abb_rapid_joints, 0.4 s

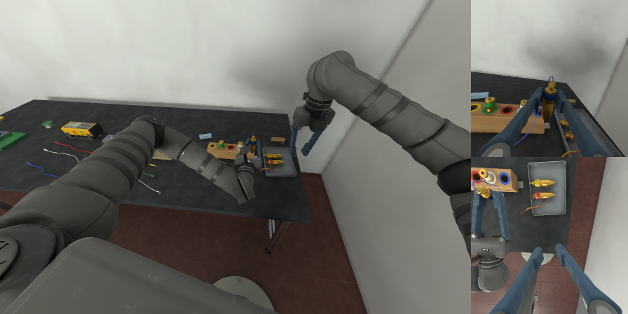R joints 85 22 -71 90 138 -138 -84, 544 -69 247, -1 0 -100, 39 -92 0, 28. L joints 81 26 -122 112 25 -121 -20, 628 110 167, 100 9 -4, 9 -100 0, 24. Camera 97 24 628, 66 21 -72, 30 -95 0
T_ROB_R: MoveAbsJ [85.5,21.6,-70.7,89.7,138.0,-137.6,-84.1], vmax, fine, tool0;
T_ROB_R: g_MoveTo 28.3;
T_ROB_L: MoveAbsJ [81.2,25.6,-121.7,112.1,24.5,-120.5,-19.5], vmax, fine, tool0;
T_ROB_L: g_MoveTo 24.1;

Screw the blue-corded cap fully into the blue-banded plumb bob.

T_ROB_R: MoveAbsJ [83.4,3.8,-66.6,74.9,132.3,-142.2,-116.7], vmax, fine, tool0;
T_ROB_L: MoveAbsJ [83.0,32.0,-131.4,124.2,0.6,-109.0,-23.2], vmax, fine, tool0;
T_ROB_L: g_MoveTo 0.4;
